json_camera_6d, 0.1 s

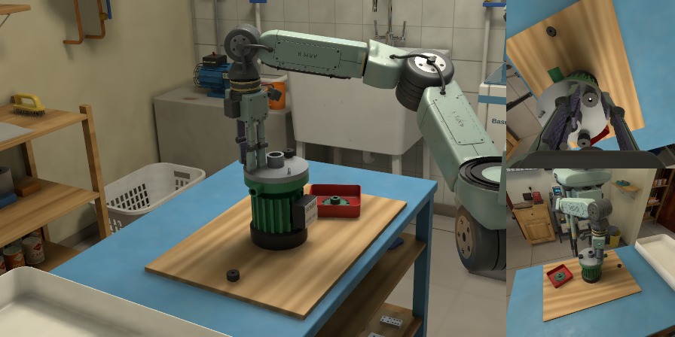R -7 -23 1350, 5 93 36, -57 -27 77, 35. Base. Camera 676, -6 -93 -37
{"arm": {"position": [-0.007, -0.023, 1.350], "rotation": [-0.818, 0.250, -0.518, -0.573, -0.271, 0.774], "gripper": 0.035}, "base": [0.000, 0.000, 0.000]}

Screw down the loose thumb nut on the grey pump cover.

{"arm": {"position": [-0.008, -0.023, 1.349], "rotation": [-0.595, 0.322, -0.737, -0.802, -0.176, 0.570], "gripper": 0.035}, "base": [0.000, 0.000, 0.000]}
